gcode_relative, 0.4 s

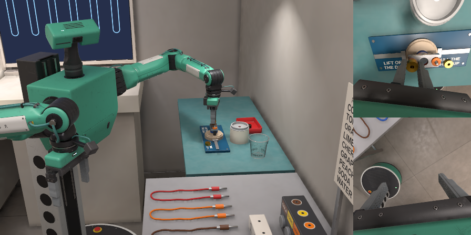R 424 -549 255, 0 0 -100, 0 -100 0, 110. L 514 391 88, 0 0 -100, 18 -98 0, 23. Base. Camera 1022 -1252 812, -36 85 -38, 92 38 -2

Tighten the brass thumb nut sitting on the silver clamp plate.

T2 G91 G1 X0.1 Y-0.1 Z0.0 A0.1 B0.4 C-47.8 S13.2
